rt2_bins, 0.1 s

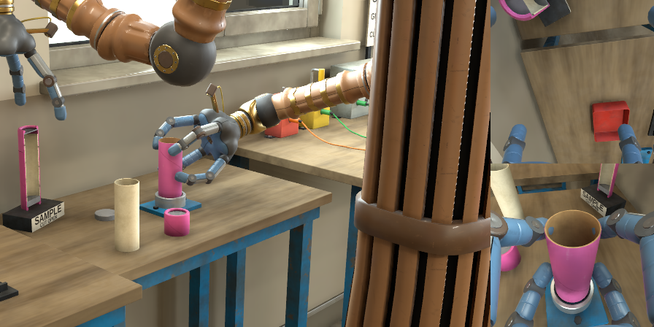R 572 7 114, 14 95 -28, 68 -30 -67, 66, tips 0 -41 178, 42 1 178, 3 44 178, -44 -2 178. L 644 367 261, 0 0 -100, -76 -65 0, 195, tips 0 110 179, 110 0 179, 0 -110 179, -110 0 179. Camera -713 1160 602, 65 -71 -28, -73 -68 3

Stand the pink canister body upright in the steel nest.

0 127 129 123 128 128 128 188 128 128 128 128 128 128 128 128 128 128 128 128 128 128 128 128 128 128 0 128 128 128 128 128 128 128 128 128 128 128 128
